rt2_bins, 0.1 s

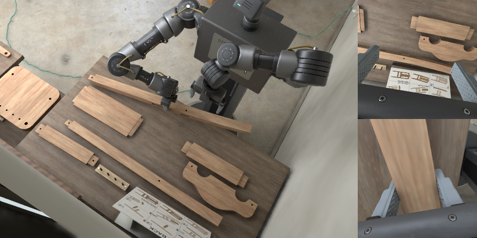R 279 -210 68, 0 1 -100, -98 -20 0, 50. L 387 17 520, 0 0 -100, 0 100 0, 110. Base. Camera 938 159 1551, -38 -17 -91, -54 84 7

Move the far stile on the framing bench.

0 121 139 124 128 128 121 175 128 128 128 128 128 128 0 128 128 128
